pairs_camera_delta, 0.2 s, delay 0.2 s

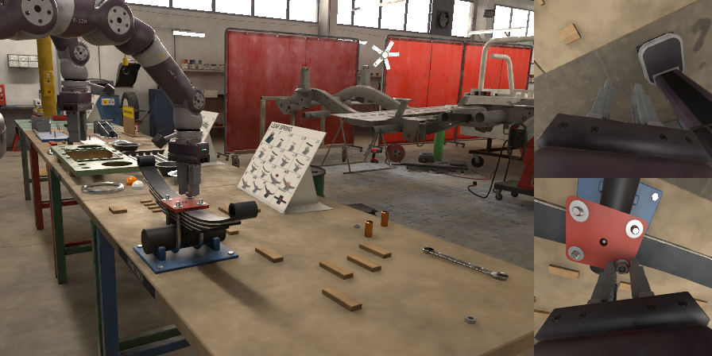R -197 30 1177, -3 98 21, -86 -13 50, 24. L -520 -113 1285, -3 98 20, -4 20 -98, 32. Base. Camera 425, 2 -98 -20

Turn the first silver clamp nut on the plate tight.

R: position x=+0 y=+0 z=-1 rotation rx=+1.1 ry=-49.9 rz=-10.4 | L: position x=+0 y=+0 z=+0 | base forward=+0 left=+0 turn_left=+0.0
